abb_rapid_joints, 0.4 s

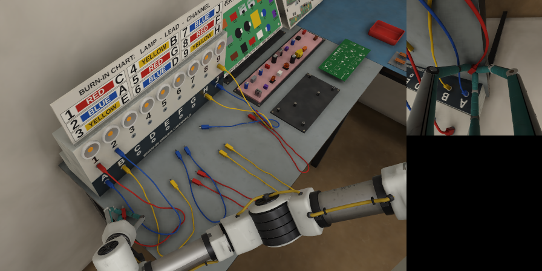R joints 45 -19 -68 44 -7 -89 13, 672 95 13, 52 -43 -74, 64 77 1, 10, tips 0 -15 199, 5 7 196, -8 7 198. Torso joints 452. Base. Camera 266 264 957, 32 -48 -82, -82 -57 1
MoveAbsJ [44.6,-19.1,-68.3,43.6,-7.4,-88.7,12.8], vmax, fine, tool0;
g_MoveTo 10.4;
Set_thumb [0.0,-14.6,199.3];
Set_index [5.3,7.4,196.4];
Set_middle [-8.5,7.2,198.2];
Set_torso [452.2];
Set_base [0.0,0.0,0.0];

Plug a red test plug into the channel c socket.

MoveAbsJ [44.2,-20.0,-68.7,43.2,-7.7,-89.1,13.3], vmax, fine, tool0;
g_MoveTo 25.6;
Set_thumb [0.0,14.0,187.0];
Set_index [-18.7,-10.9,183.0];
Set_middle [21.5,-12.2,181.4];
Set_base [0.2,0.0,0.0];
